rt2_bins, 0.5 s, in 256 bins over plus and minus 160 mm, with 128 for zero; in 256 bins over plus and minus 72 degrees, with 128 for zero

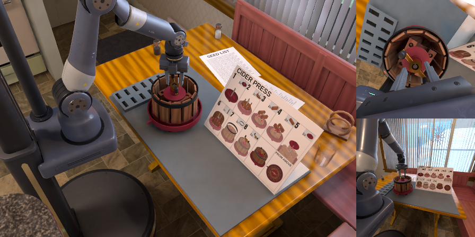R 467 14 955, 0 0 -100, 78 -62 0, 47. Base. Camera -15 -916 1862, 32 60 -73, 88 -48 0

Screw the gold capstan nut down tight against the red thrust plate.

0 128 128 110 127 128 123 147 128 128 128
